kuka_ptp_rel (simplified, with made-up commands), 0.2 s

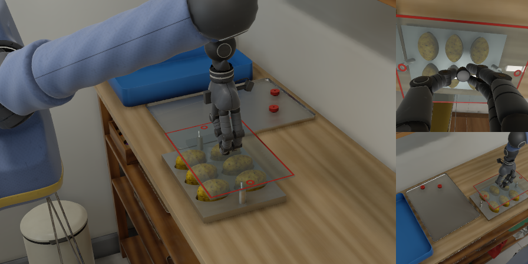R joints 124 42 -121 131 -69 14 -97, 583 -209 130, 0 0 -100, 4 -100 0, 19, tips 0 -21 176, 15 18 178, -15 22 179. Torso joints 611. Base. Camera 68 -1606 958, 27 84 -47, 94 -33 -6

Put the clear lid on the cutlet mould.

PTP_REL {A1 -0.53, A2 -1.83, A3 0.96, A4 0.41, A5 0.95, A6 -0.14, A7 3.16}
GRIP(3.8)
